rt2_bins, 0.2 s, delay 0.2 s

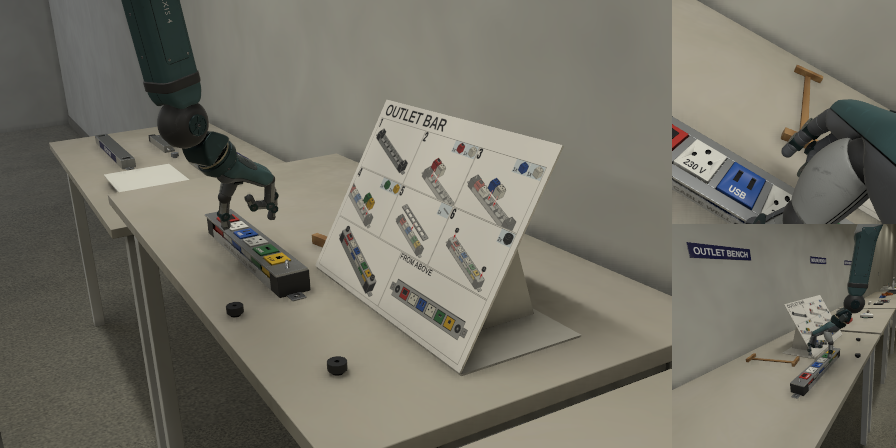R 508 -308 928, 25 15 -96, 52 -85 0, 45, tips 15 5 124, 15 88 125, 6 43 73. Base. Camera -746 -593 1343, 94 10 -32, 9 -99 -6

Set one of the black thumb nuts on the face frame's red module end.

0 128 128 128 128 128 128 136 128 128 128 128 128 128 128 128 128 128 128 128
